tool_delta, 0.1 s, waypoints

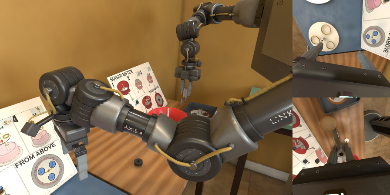R 199 336 901, -1 100 -2, 84 -1 -55, 22. L -180 352 418, 0 100 0, -61 0 79, 110. Base. Camera 528, 1 38 93, 100 -2 0

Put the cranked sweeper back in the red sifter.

R418492473500497500478 L501500500500500500500
